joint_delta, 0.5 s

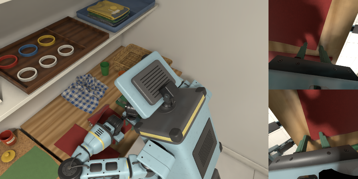R joints 140 4 -104 121 96 -72 31, 324 32 819, 4 0 -100, 99 -12 4, 40. L joints 126 48 -95 142 86 -87 -3, 345 171 817, 4 0 -100, -99 12 -4, 40. Torso joints 300. Base. Camera 11 573 1867, 33 -58 -74, -83 -56 7

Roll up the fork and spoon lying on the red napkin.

R494499494499492503501500 L491500494500485504503500
